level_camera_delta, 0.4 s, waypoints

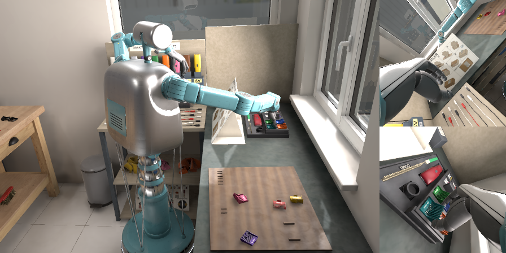R 459 803 1653, 30 95 -2, 9 -1 100, 27, tips 15 17 124, 15 74 126, 6 44 63. L -89 525 1829, 0 100 0, -97 0 25, 30, tips 15 -24 125, 21 -69 125, 4 -69 125. Base. Camera 878, -2 44 90, 100 5 0

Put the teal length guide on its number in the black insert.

R500500500500500500503t500497500i500503500m500499500 L500500500500500500501t500501500i500501500m500500500 B500500500
